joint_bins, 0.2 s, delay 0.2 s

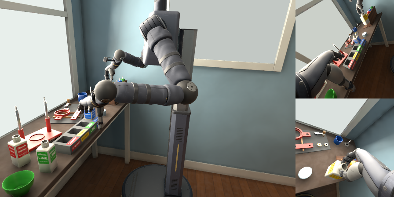R joints 21 39 -51 132 3 -114 91, 399 -206 1015, 0 0 -100, 77 -64 0, 19, tips 15 29 124, 24 64 125, 6 64 125, -10 42 56, -22 42 51. L joints -36 33 47 109 97 -81 -72, 290 432 1015, 18 -19 -96, -65 72 -26, 96, tips 15 12 123, 21 -106 124, 4 -106 125, -13 -107 122, -28 -104 102. Torso joints 872. Base. Camera 25 1127 1362, 6 -94 -33, -100 -8 4

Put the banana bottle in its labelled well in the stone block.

157 136 104 133 151 125 150 13 129 131 127 128 127 127 128 127 127 128 128 128 128 128 128 127 127 129 128 129 128 127 255 128 128 128 128 128 128 128 128 128 128 128 128 128 128 128 128 128 128 128
